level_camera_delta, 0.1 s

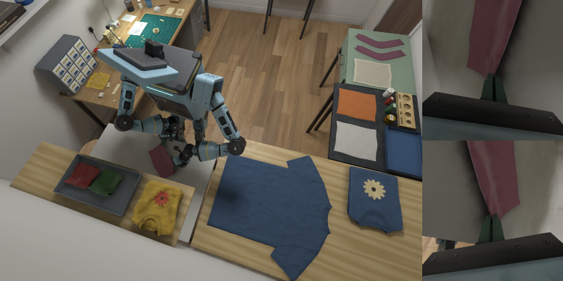R -450 1357 675, -50 80 -34, -70 -60 -38, 3. L -340 1356 483, -56 78 -26, 66 62 42, 3. Base. Camera 1382, -6 89 45, 100 7 0

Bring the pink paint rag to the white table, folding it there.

R500498500500500500521 L500498500500500500521
